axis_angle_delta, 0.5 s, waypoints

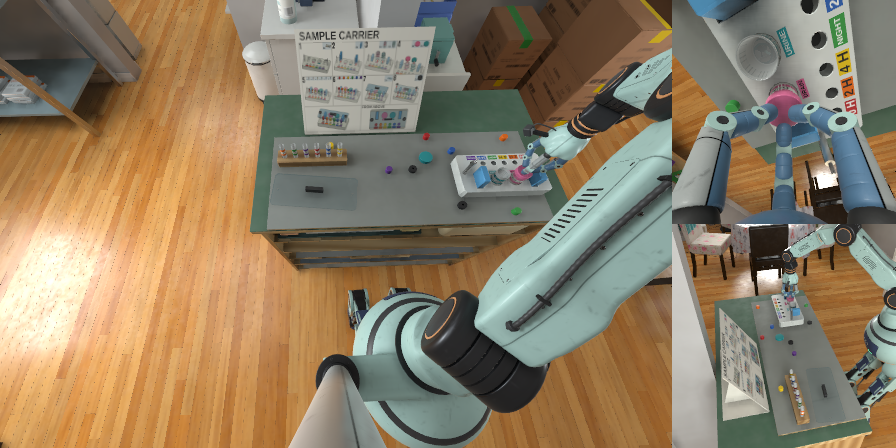R 402 -389 929, -1 -1 -100, 59 -81 0, 13, tips 0 -16 146, 12 7 145, -12 7 145. Base. Camera 29 208 1493, 36 -2 -93, -4 -100 0

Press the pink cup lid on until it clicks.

position: 0.0 0.0 -1.5; gripper: 2.0; thumb: 0.0 -0.2 0.1; index: 0.2 0.1 0.0; middle: -0.1 0.1 0.1
base: 0.0 0.0 0.0
